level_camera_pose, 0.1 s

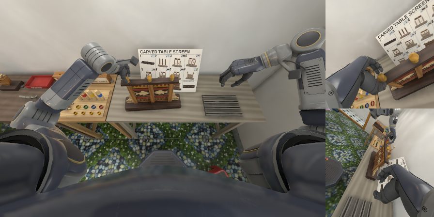R 309 399 341, -9 100 1, -98 -9 17, 33, tips 14 23 124, 23 71 125, 6 71 125, -10 40 66, -21 39 60. L -190 430 408, 1 100 1, 7 1 -100, 32, tips 15 -23 124, 24 -70 125, 6 -70 125, -10 -41 63, -22 -40 58. Base. Head 0 62. Camera 707, 0 88 47, 100 0 0
R577600335491600501402491517033t500500500i500500500m500500500r500500500l500500500 L453607352501600501507501400032t500500500i500500500m500500500r500500500l500500500 B500500500 E500500

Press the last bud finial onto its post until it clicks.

R577600335491600501402491517032m500500499 L452604352501600501507501400032m499499500r500500502l501500501
